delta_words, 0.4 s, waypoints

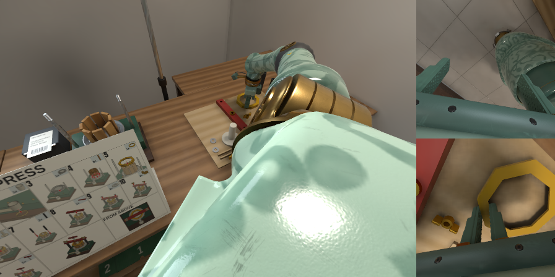R 197 557 682, -1 100 0, 25 0 97, 14. L -244 627 -330, 1 100 0, 45 0 89, 110. Base. Head -63 51. Camera 1408, 0 77 63, 100 0 0

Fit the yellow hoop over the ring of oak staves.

R left 22 up 36 near 15 close 14 L right 0 B500500500
